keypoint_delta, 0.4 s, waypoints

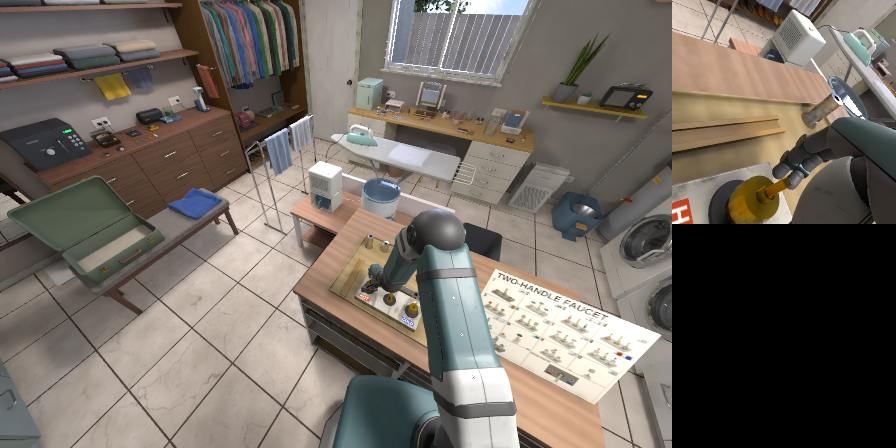R 160 865 494, 0 100 0, -5 0 100, 48, tips 15 15 124, 23 78 125, 7 79 125. Base. Camera 941, 0 71 70, 100 0 0

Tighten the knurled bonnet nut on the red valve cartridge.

R472500502504499505497500496t500500500i500500499m500500500
